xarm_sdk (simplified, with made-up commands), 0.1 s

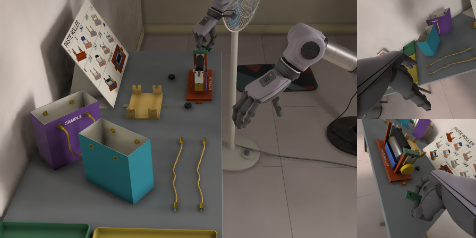R 342 -509 57, 0 0 -100, 91 42 0, 7, tips 15 30 108, 22 59 110, 5 45 63, -12 43 56, -28 39 51. L 400 321 287, 0 0 -100, -100 0 0, 96, tips 15 12 123, 26 -105 124, 5 -106 125, -16 -106 122, -40 -102 103. Base. Camera 787 1354 1041, -14 -81 -57, -98 19 -3
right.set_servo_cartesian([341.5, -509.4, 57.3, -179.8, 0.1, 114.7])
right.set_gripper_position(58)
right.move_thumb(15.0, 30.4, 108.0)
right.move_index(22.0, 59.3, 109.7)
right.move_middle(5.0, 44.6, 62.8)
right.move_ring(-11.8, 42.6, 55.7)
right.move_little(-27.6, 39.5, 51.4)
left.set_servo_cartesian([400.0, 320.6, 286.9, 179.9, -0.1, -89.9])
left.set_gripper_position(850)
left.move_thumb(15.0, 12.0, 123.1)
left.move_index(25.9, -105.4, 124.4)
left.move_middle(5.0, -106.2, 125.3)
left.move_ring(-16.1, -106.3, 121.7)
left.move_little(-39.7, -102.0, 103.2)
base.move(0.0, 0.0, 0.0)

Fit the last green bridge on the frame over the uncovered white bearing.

right.set_servo_cartesian([341.5, -509.7, 100.4, -180.0, -0.1, 114.7])
right.set_gripper_position(0)
right.move_thumb(16.5, 37.0, 105.5)
right.move_index(21.5, 52.8, 106.1)
right.move_middle(5.0, 44.4, 63.0)
right.move_ring(-11.6, 42.6, 55.6)
right.move_little(-27.5, 40.0, 50.9)
left.set_servo_cartesian([400.0, 320.4, 286.8, 180.0, -0.1, -89.8])
base.move(0.0, 0.1, 0.0)
